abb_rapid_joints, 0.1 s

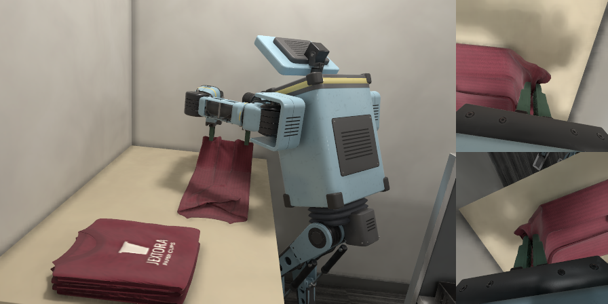R joints 103 11 -80 99 -100 100 45, 436 13 150, 1 0 -100, -65 76 -1, 6. L joints 114 24 -93 78 -90 87 96, 578 127 144, 1 0 -100, 66 -75 0, 7. Torso joints 434. Base. Camera -764 1086 617, 74 -59 -31, -60 -80 9
T_ROB_R: MoveAbsJ [102.7,11.2,-79.5,98.9,-100.0,99.6,45.2], vmax, fine, tool0;
T_ROB_R: g_MoveTo 5.8;
T_ROB_L: MoveAbsJ [113.8,23.6,-93.1,77.9,-89.7,86.9,95.7], vmax, fine, tool0;
T_ROB_L: g_MoveTo 7.1;
Set_torso [433.7];
Set_base [0.0,0.0,0.0];

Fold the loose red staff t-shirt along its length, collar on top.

T_ROB_R: MoveAbsJ [104.9,8.5,-81.3,99.8,-97.7,98.6,51.9], vmax, fine, tool0;
T_ROB_R: g_MoveTo 4.8;
T_ROB_L: MoveAbsJ [114.6,27.4,-92.8,83.5,-89.2,87.7,95.5], vmax, fine, tool0;
T_ROB_L: g_MoveTo 4.7;
Set_torso [435.4];
Set_base [0.0,0.1,0.0];
